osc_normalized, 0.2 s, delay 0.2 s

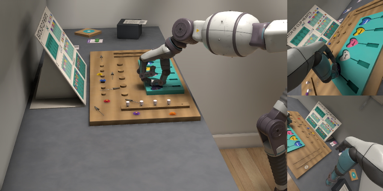R 537 -547 283, 0 0 -100, 100 0 0, 119, tips 21 -14 152, 30 130 154, 6 130 155. L 760 -46 38, 15 3 -99, -61 79 -7, 1, tips 23 -43 133, 27 -72 135, 9 -56 79. Camera 1542 1374 696, -43 -81 -40, -88 47 0

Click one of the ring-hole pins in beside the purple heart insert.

[0.000, 0.000, 0.000, 0.000, 0.000, 0.000, -1.00, 0.000, 0.000, 0.000, 0.000, 0.000, 0.000, 0.000, 0.000, 0.000, 0.000, -0.001, -0.003, 0.000, 0.000, 0.000, 0.78, 0.006, 0.038, 0.000, -0.003, -0.051, 0.000, 0.000, 0.013, 0.052]
